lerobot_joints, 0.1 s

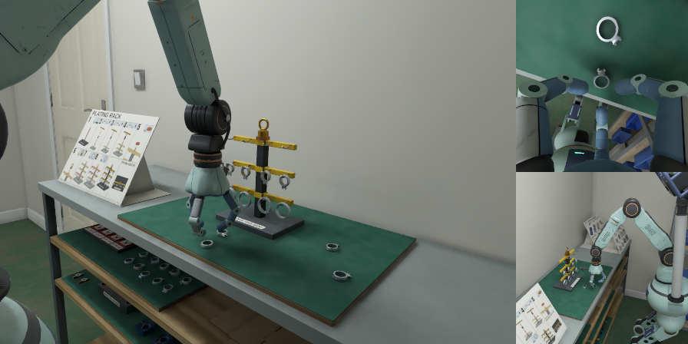R joints -12 30 114 -3 29 111, 421 92 51, 0 0 -100, -11 -99 0, 40, tips 0 -28 133, 24 14 133, -24 14 132. Torso joints 271. Base. Camera -63 -444 356, 75 62 -23, 64 -77 4
{"j1.pos": -11.7, "j2.pos": 30.0, "j3.pos": 113.6, "j4.pos": -3.4, "j5.pos": 28.6, "j6.pos": 110.7, "grip.pos": 28, "thumb_x.pos": 0.0, "thumb_y.pos": -27.8, "thumb_z.pos": 132.7, "index_x.pos": 24.1, "index_y.pos": 13.6, "index_z.pos": 132.8, "middle_x.pos": -24.1, "middle_y.pos": 14.1, "middle_z.pos": 132.4, "t1.pos": 271.4, "forward.pos": 0.0, "left.pos": 0.0, "turn_left.pos": 0.0}

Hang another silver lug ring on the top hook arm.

{"j1.pos": -11.8, "j2.pos": 31.3, "j3.pos": 112.8, "j4.pos": -3.5, "j5.pos": 28.6, "j6.pos": 110.4, "grip.pos": 28, "thumb_x.pos": 0.0, "thumb_y.pos": -27.8, "thumb_z.pos": 132.7, "index_x.pos": 24.1, "index_y.pos": 13.6, "index_z.pos": 132.8, "middle_x.pos": -24.6, "middle_y.pos": 13.7, "middle_z.pos": 131.8, "t1.pos": 271.4, "forward.pos": -0.1, "left.pos": 0.1, "turn_left.pos": 0.0}
